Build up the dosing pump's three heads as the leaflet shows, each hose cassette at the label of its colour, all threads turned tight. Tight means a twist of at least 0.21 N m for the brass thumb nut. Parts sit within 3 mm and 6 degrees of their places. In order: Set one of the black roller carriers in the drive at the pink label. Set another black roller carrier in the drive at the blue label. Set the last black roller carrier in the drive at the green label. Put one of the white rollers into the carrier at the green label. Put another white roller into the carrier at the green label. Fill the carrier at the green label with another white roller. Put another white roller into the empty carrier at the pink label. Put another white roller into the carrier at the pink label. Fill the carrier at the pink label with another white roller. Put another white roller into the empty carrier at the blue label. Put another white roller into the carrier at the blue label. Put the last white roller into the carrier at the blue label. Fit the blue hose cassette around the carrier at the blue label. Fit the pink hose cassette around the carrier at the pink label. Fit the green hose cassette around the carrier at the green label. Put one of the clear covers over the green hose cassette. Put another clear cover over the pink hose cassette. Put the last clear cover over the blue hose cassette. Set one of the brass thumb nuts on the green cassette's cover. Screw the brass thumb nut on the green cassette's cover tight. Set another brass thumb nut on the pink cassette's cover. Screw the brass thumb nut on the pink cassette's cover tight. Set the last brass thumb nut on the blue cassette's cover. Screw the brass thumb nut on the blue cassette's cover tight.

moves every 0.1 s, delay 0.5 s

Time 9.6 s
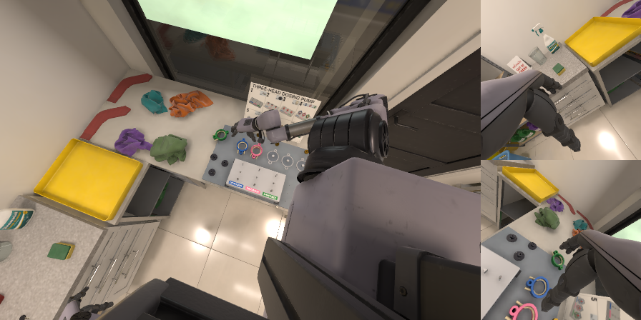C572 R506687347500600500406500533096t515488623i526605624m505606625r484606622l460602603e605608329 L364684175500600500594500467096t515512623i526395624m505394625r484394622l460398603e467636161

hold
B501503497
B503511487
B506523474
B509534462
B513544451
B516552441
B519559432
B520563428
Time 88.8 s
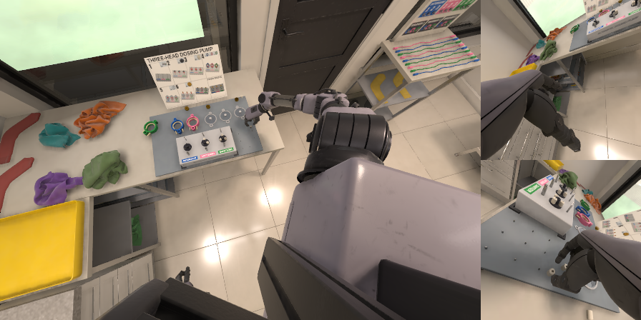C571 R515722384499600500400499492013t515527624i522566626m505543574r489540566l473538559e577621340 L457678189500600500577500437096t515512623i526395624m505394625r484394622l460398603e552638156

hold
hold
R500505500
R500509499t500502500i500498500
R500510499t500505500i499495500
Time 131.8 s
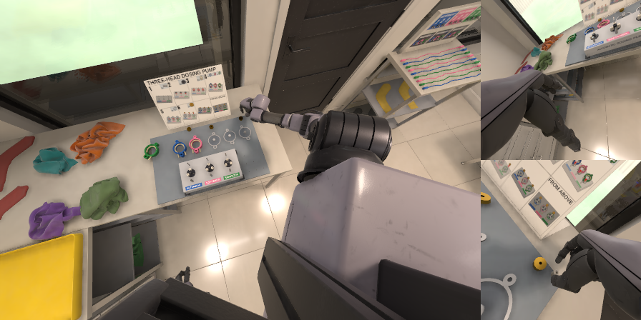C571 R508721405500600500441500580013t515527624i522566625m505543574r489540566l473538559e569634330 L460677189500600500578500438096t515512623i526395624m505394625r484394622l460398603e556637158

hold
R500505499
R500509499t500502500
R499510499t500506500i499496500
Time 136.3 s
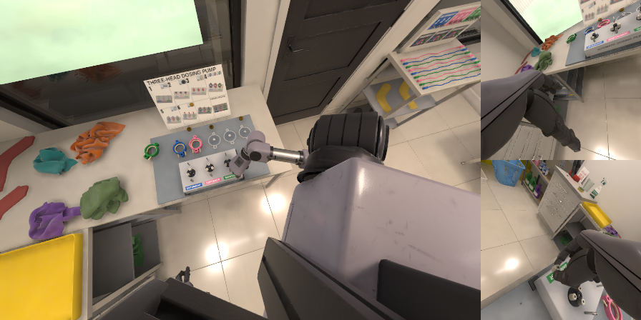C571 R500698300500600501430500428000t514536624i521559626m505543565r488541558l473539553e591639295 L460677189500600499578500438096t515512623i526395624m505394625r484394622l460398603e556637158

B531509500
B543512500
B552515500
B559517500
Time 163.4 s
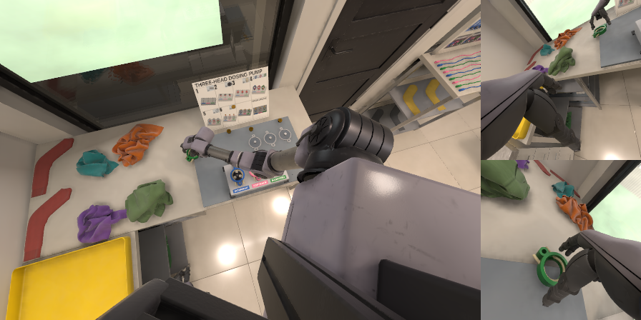C572 R429719334500600500401500516091t515494625i525600626m505599625r489540566l473537559e519648293 L457678186500600500577500437096t515512623i526395624m505394625r484394622l460398603e553637154

R500506500
R501512500i500499500m500499500
R501512499t500503500i500496500m500495500
R500508500i500496500
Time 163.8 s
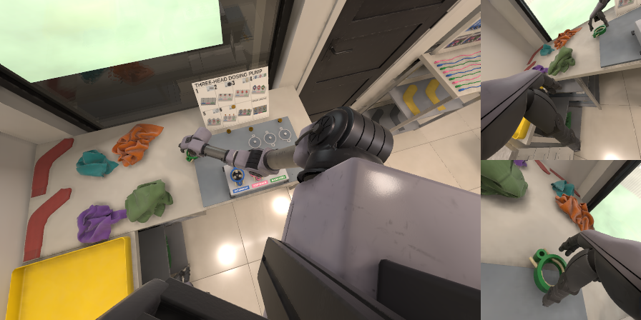C572 R427721335500600500401500516091t515494625i525600626m505599625r489540566l473537559e516646293 L457678186500600500577500437096t515512623i526395624m505394625r484394622l460398603e552637154

R499504500t500503500i500496500m500495500
Rt500503500i500496500m500495500
Ri500496500m500495500
Rt500502500i500496500m500495500
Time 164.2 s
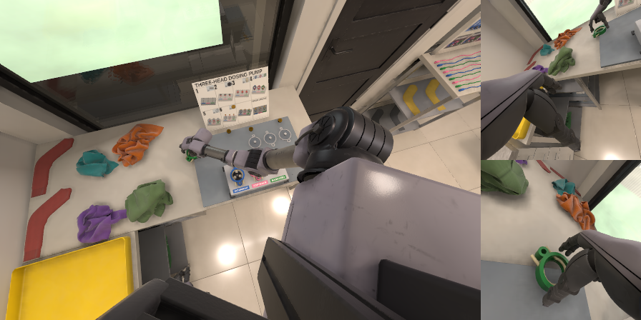C572 R427724335500600500401500516090t515494625i525599626m505599625r489540566l473537559e515646294 L457678186500600500577500437096t515512623i526395624m505394625r484394622l460398603e552637154

Rt500502500i500496500m500495500
Ri500496500m500499500
Rt500498500i500496500m500501500
Rt500499500i500501500m500499500
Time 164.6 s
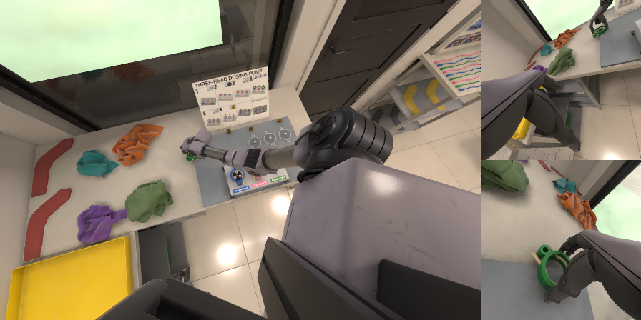C572 R427725335500600500401500516078t515499625i525593626m505591625r489540566l473537559e514646294 L457678186500600500577500437096t515512623i526395624m505394625r484394622l460398603e552637154

Rt500512501i500496500m500493499r500500499l500500499
Rt501525500i499489500m500488498r500500497l500500498
R501498500t501532498i499485499m500485497l500500497
R502486500r500500497
R505471500i499484499m500483497r500500497l500500498
R515461498t502530498l500500498
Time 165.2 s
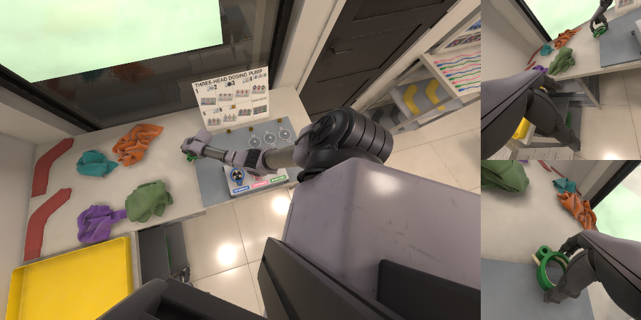C572 R427725335500600500401500516075t515498625i524588626m505588625r489540566l473537559e514646294 L457678186500600500577500437096t515512623i526395624m505394625r484394622l460398603e552637154

R527460496499499500500r500500497l500500498
R532470495499495500500
R531480496500490500500r500501497l500501498
R529488496500485500500
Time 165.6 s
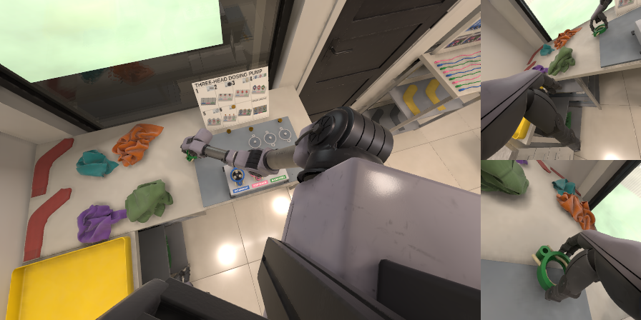C572 R427722335500600500401500516070t514502625i524587625m505587625r489540562l473537556e516646293 L457678186500600500577500437096t515512623i526395624m505394625r484394622l460398603e552637154

R532491496499481500500
R538494496499480500500t503530498r500501499l500501499
R545495495500480499500
R551496493500480499500
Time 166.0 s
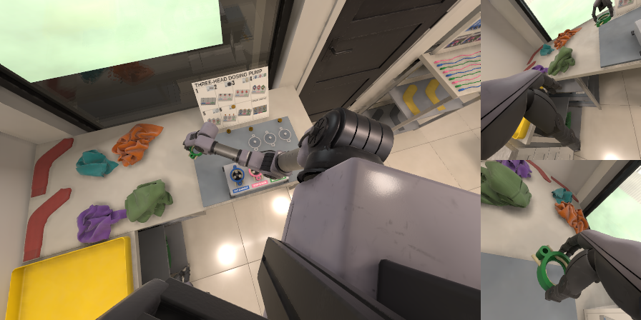C572 R438707333500600500401500512070t514502625i524587625m505587625r489540559l473537554e530650292 L457678186500600500577500437096t515512623i526395624m505394625r484394622l460398603e552637153

R554496492499480500500r500501499l500501499
R556496493499480500500
R555496493499480500500
R557496493499479500500
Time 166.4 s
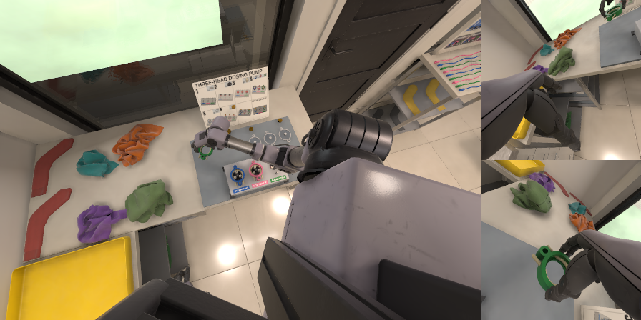C572 R452704331500600501401500486070t515502625i524587625m505587625r488542557l473539552e545650298 L457678186500600500577500437096t515512623i526395624m505394625r484394622l460398603e552637153

R557496493499480499500
R557496493499480499500
R556496493499480500500
R555496494499481500500
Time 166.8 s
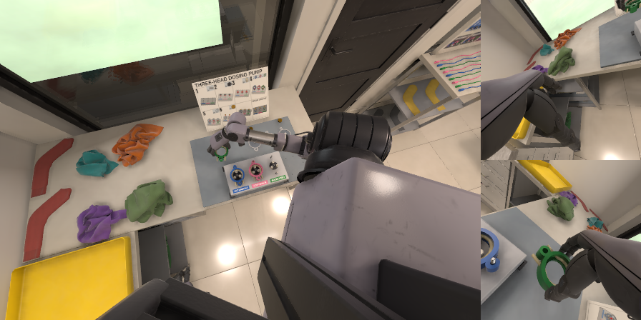C572 R474702328500600501409500459070t515502625i524587625m505587625r488543556l472540551e567644308 L457678186500600500577500437096t515512623i526395624m505394625r484394622l460398603e552637153

R553496494499482500500
R544497495499484500500
R532498496500488499500
R515498498500494499500
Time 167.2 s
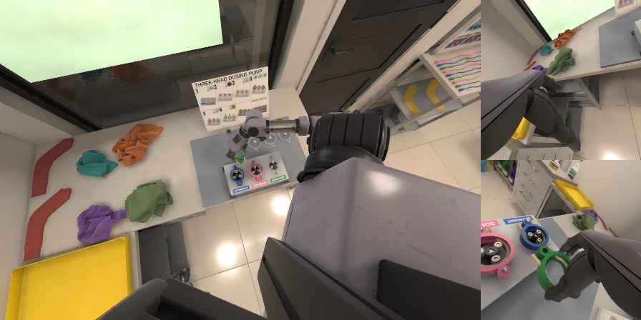C572 R498700325500600501425500434070t515502625i524587625m505587625r488543556l472540551e587627323 L457678186500600500577500437096t515512623i526395624m505394625r484394622l460398603e552637153

R505499499
R501500501
hold
B500500499
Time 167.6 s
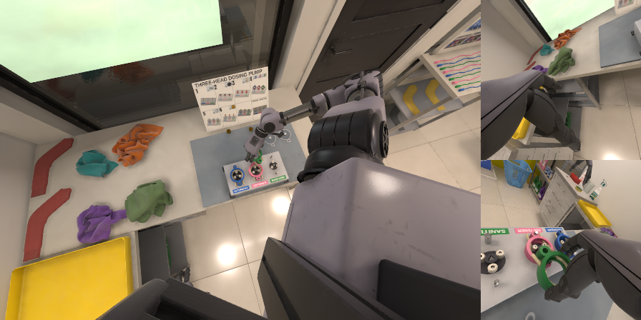C572 R518698322499600500443500418070t515502625i524587625m505587625r488543556l472540551e594603339 L457678186500600500577500437096t515512623i526395624m505394625r484394622l460398603e552637153

B500502491
B502507475
B504512458
B506516444
B507518435
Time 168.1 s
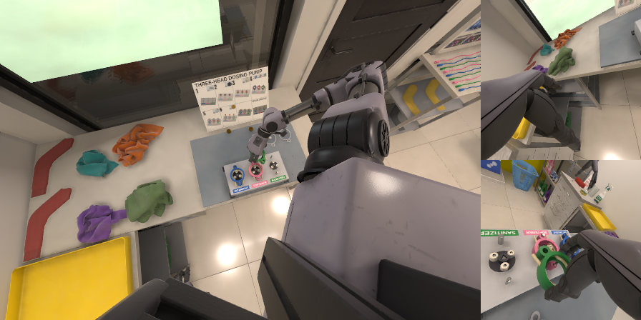C572 R520698322500600500446500416070t515502625i524587625m505587625r488543556l472540551e593598342 L457678186500600500577500437096t515512623i526395624m505394625r484394622l460398603e552637154

B508519431
B508518434
B507516440
B505512454
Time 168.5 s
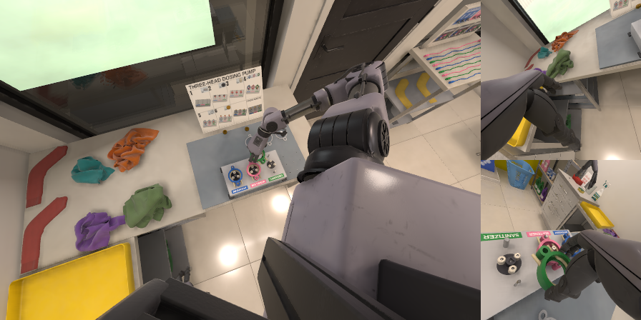C572 R522698321500600500444500417070t515502625i524587625m505587625r488543556l472540551e595598341 L456678187500600500576500435096t515512623i526395624m505394625r484394622l460398603e551637153

B503508470
hold
Ri499488499
hold
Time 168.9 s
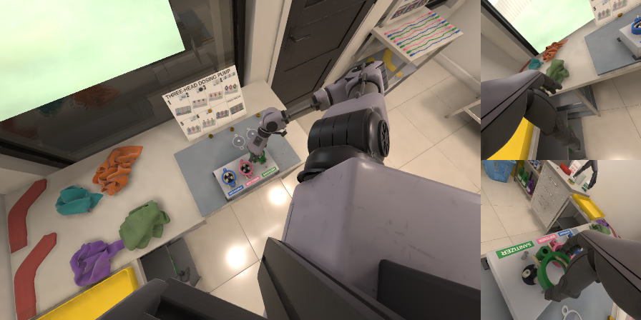C572 R528698322500600500444500417070t515502625i524586625m505587625r488543556l472540551e601597342 L461678189500600499576500435096t515512623i526395624m505394625r484394622l460398603e556637154

hold
hold
R500502499500501500500
R501504498500502500500
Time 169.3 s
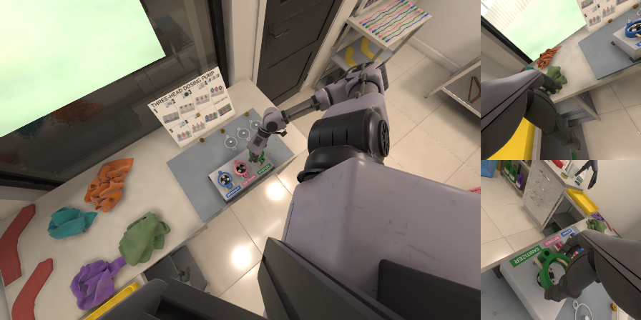C572 R526698323500600500446500416069t516502625i524584625m505587625r488543556l472540551e599597344 L463678187500600499577500437096t515512623i526395624m505394625r484394622l460398603e558637155

R501505497500503500500
R501504498500503500500
R500504499
R500504499
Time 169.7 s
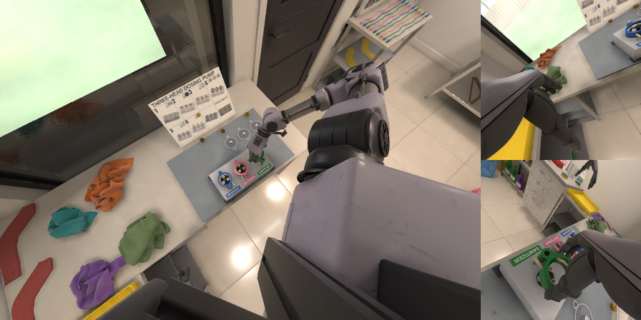C572 R526698323500600500446500416069t516502625i524584625m505587625r488543556l472540551e599597344 L463678188500600500578500437096t515512623i526395624m505394625r484394622l460398603e559637155

R500505499
R500505500
hold
hold
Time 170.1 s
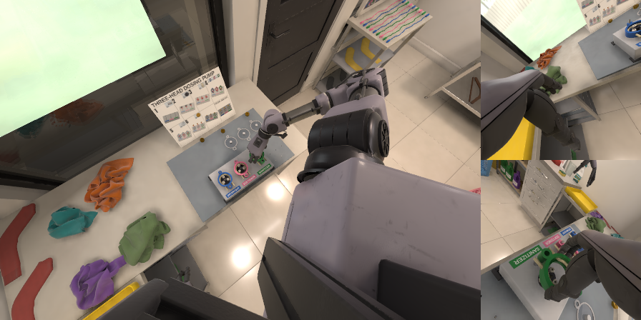C572 R526699322500600500443500418069t516502625i524584625m505587625r488543556l472540551e601600341 L463678188500600500578500437096t515512623i526395624m505394625r484394622l460398603e559637155

Rt500530498m500484498
hold
hold
R500496501
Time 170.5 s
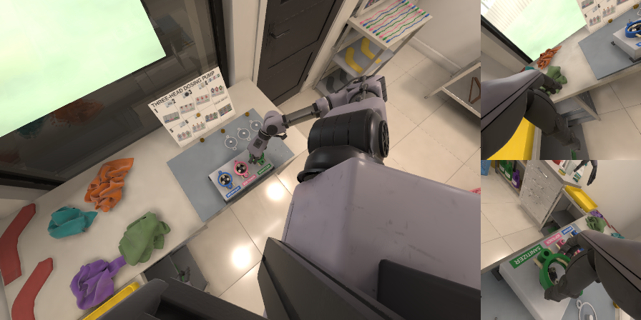C572 R527701322500600500442500418069t516502625i524584625m505587625r488543556l472540551e602604338 L463678188500600500578500437096t515512623i526395624m505394625r484394622l460398603e559637155

R500492501
R500493501
hold
R500500499499500500500
hold
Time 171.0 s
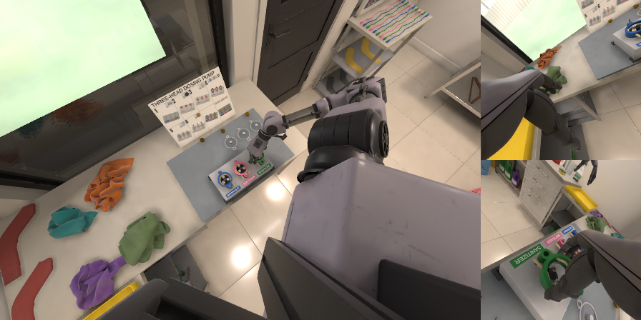C572 R527701322500600500442500418069t516502625i524585625m505587625r488543556l472540551e602604337 L463678188500600500578500437096t515512623i526395624m505394625r484394622l460398603e559637155

hold
hold
R500500499500501500500
R500501498501502501500
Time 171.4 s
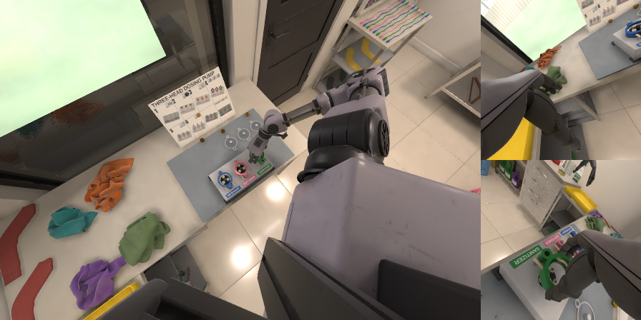C572 R527699322500600500442500418069t514502625i524585625m505587625r488543556l472540551e601600341 L463678188500600500577500437096t515512623i526395624m505394625r484394622l460398603e559637155

R501502498501502501500
R501504499
R500505500
R499505500
hold
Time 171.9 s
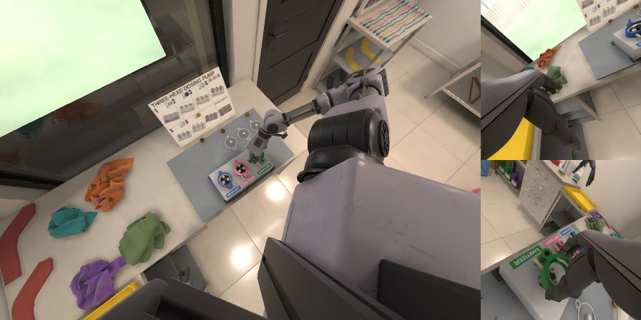C572 R527699322500600499442500419069t514502625i524585625m505587625r488543556l472540551e601600341 L463678188500600500578500437096t515512623i526395624m505394625r484394622l460398603e559637155

R500501500
hold
hold
R500503500499500499500
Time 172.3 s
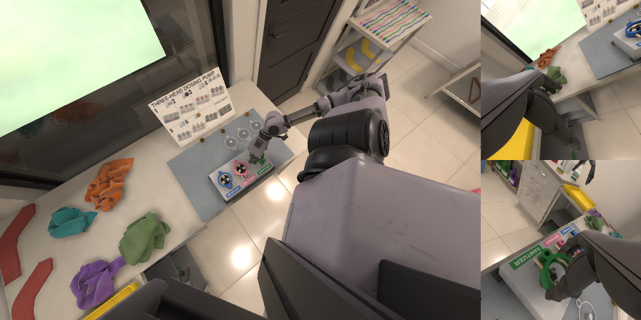C572 R527701321499600500440500420069t514502625i524584625m505587625r488543556l472540551e603602338 L463678188500600500578500437096t515512623i526395624m505394625r484394622l460398603e559637155

R500506501
R499507500499499499500t503529498i500488499
R500505500
hold
